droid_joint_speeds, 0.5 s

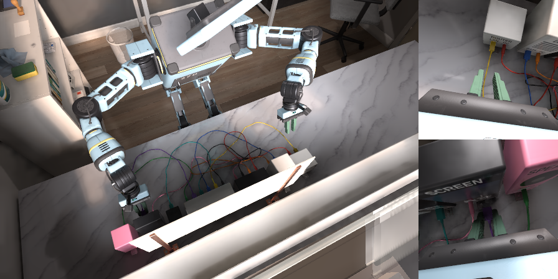R joints 136 62 -113 78 91 -56 17, 650 -484 49, 41 0 -91, 0 -100 0, 19. L joints 140 53 -105 109 77 -70 59, 590 267 101, 42 0 -91, 0 -100 0, 22. Torso joints 289. Base. Camera 987 -332 1069, -45 21 -87, 42 91 0

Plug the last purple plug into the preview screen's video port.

[-0.06, -0.09, 0.02, -0.13, 0.02, 0.04, -0.05, 1.00, 0.00, 0.00, 0.00, 0.00, 0.00, 0.00, 0.00, 0.80, 0.000, 0.000, 0.000, 0.000]
